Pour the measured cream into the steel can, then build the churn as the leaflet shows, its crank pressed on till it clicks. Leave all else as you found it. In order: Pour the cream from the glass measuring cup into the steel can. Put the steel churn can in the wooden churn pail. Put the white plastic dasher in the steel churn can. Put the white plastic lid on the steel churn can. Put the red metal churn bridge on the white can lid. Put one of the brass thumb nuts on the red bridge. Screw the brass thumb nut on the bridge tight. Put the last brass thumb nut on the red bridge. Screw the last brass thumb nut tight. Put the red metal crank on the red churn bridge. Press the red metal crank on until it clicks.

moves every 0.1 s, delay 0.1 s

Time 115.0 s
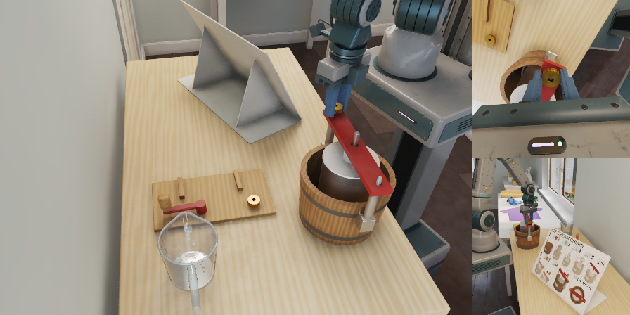C541 R553626431501600500584499554028e595501471

R499500500500557500500
R499500500500556500500e508501494
R499500500500556501500
R500500500500557501500
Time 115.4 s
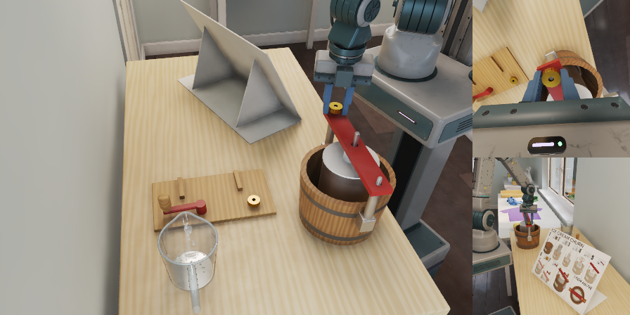C541 R552626431501600500597500474028e597502469

R500500500500548501513
R500500500500527501500
R500500500
hold
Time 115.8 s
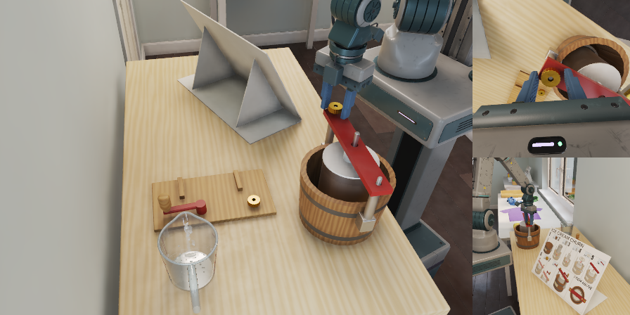C541 R552626431500600500568500427041e600502467

R500500500500491500500
R500500500500470500500
R500500500500451500500
R500500500500444500500
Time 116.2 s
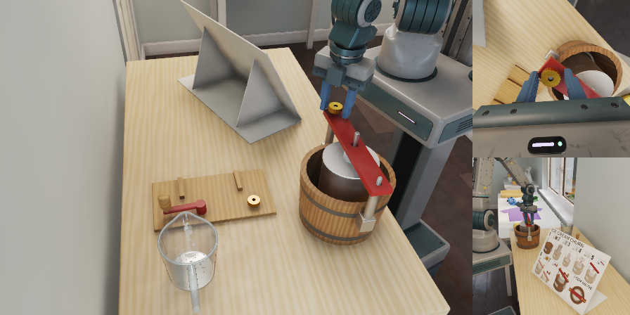C541 R552626431500600500591500458041e599502468

R500500500500444500500
R500500501500444500500
R500500501501443500500
R500500500501443500500
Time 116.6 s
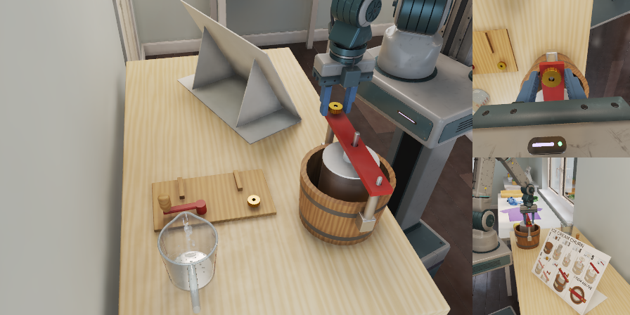C541 R552626431500600500592500539041e597502470

R500500500500443499500
R500500500500444499500
R500499500500444500500
R500499500500443500500
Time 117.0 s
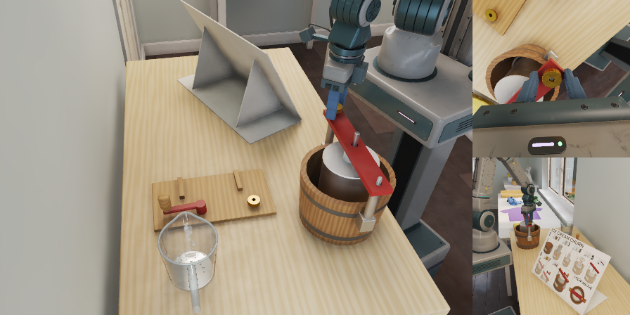C541 R552626431500600500542500591041e595502471

R500500500500443500500
R499500500500444500500
R500500500500444500500
R500500500500443500500
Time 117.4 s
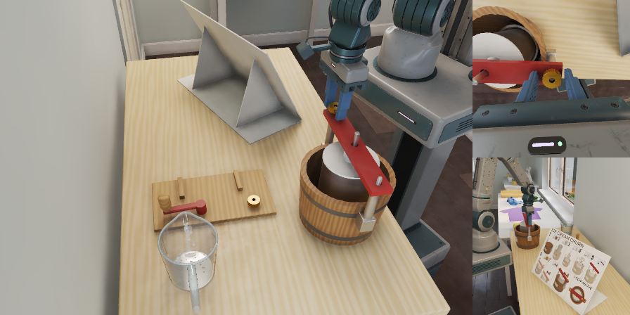C541 R552626431500600500461500592041e593502473

R500500500501443500500
R500500500501444500500
R500500500500444500500
R500500500500443500500
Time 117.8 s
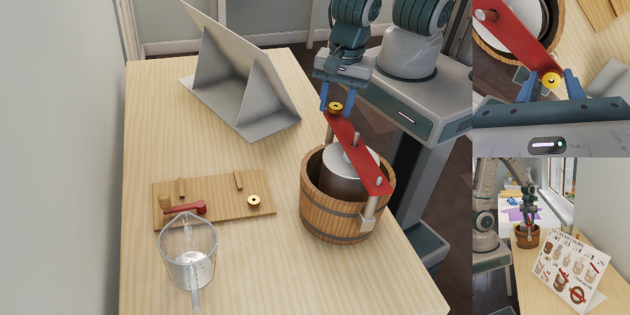C541 R552626431500600500403500523041e591502475

R500500501500443500500
R500500500500444500500
R500500500500444500500
R500500500500443500500
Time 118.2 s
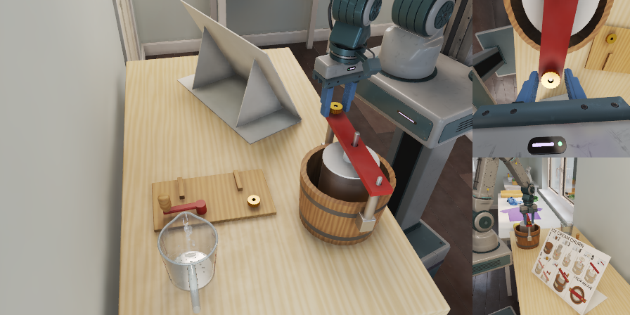C541 R552626431500600500412500453041e590502476

R500500500500443500500
R500500500500444500500
R500500501500444500500
R500500500500443500500
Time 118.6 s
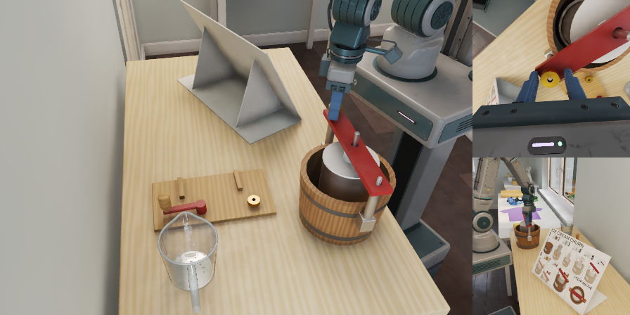C541 R552626431500600500486500401041e588502478

R499500500500452500500
R499500500500474500500
R500500500500492500500
hold
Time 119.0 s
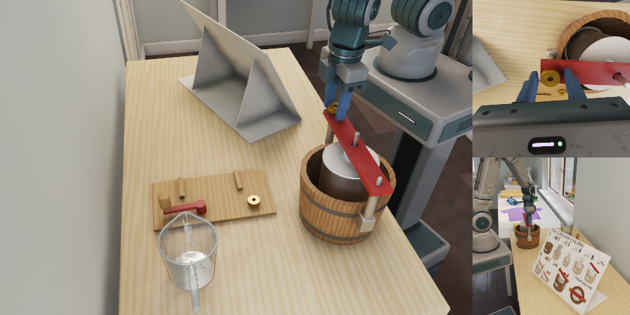C541 R552626431500600500530500405041e587502479

hold
R500499500500500501460
R500499500500500501460
R500500500500500500461
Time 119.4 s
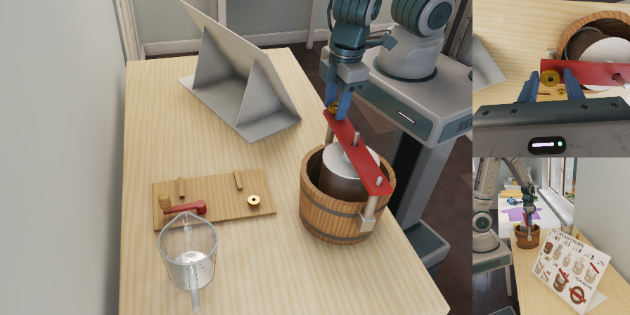C541 R552626431500600500531500405029e587502479

R500500499
R500500499500509500500
R500500499500530500500
R500500499499548500500
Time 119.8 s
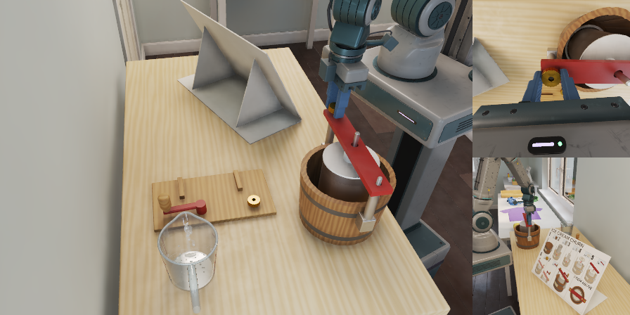C541 R552626431500600500521500402029e587502479

R500500499499556500500
R500500499499558500500
R500500499499558500500
R500500498499557500500
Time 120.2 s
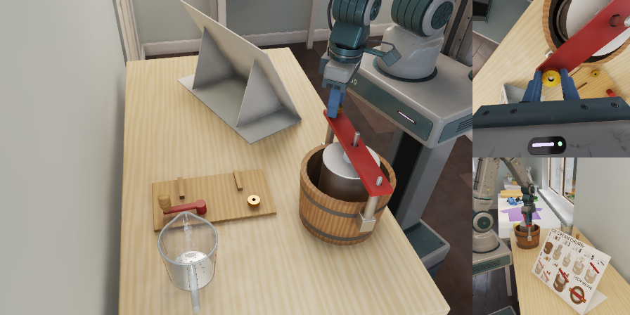C541 R552626432500600500435500424029e589502477

R500500498499557500500
R500500498499557501500
R499500498499557501500
R499500498499558500500
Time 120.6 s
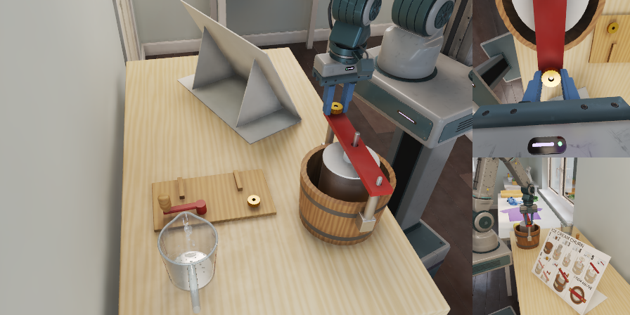C541 R553626432500600500400500496029e591502476

R499500498499558500500
R499500498500557500500
R499500498500557500500
R498500498499557501500
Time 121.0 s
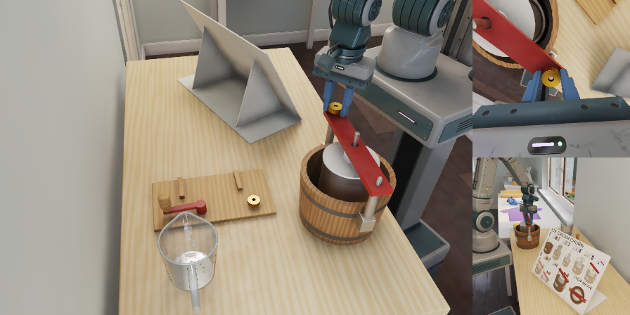C541 R553626432501600501430500571029e592502474

R498500498499557501500
R498500498500558501500
R498500498500558500500
R498500499500557500500
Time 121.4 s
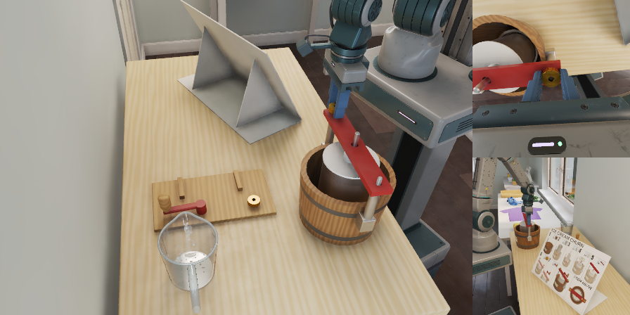C541 R553626431501600500506500600029e594502473

R498500499500557501500
R498500499500558501500
R498500499500558501500e506500493
R498500499499557500500
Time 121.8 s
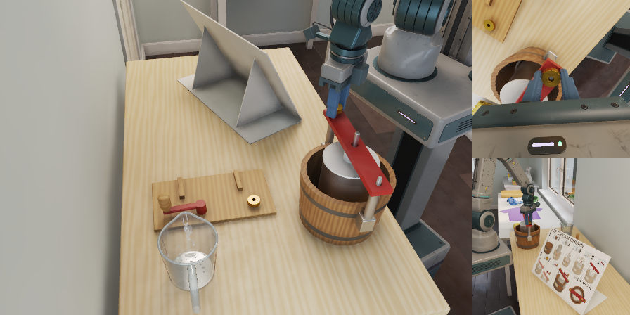C541 R553626431500600500571499570029e595502471

R498500500499557501500
R499500500500558501500
R499500500500558501500
R499501500500557500500
